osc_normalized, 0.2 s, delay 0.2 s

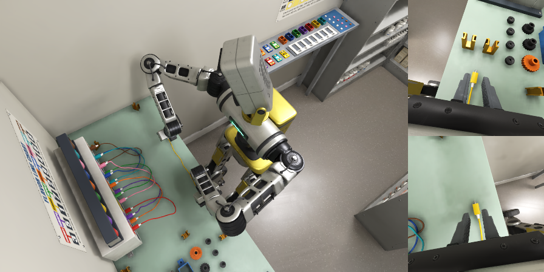R 286 -288 53, -2 -42 -91, -100 4 0, 25. L 307 161 54, 0 64 -77, 100 0 0, 25. Base. Camera 562 346 1277, -31 -37 -88, -83 56 5

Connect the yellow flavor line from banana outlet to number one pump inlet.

[0.003, -0.011, -0.082, 0.000, 0.000, 0.000, 0.55, -0.005, 0.015, -0.087, -0.001, 0.004, -0.007, 0.55, 0.000, 0.000, 0.000]
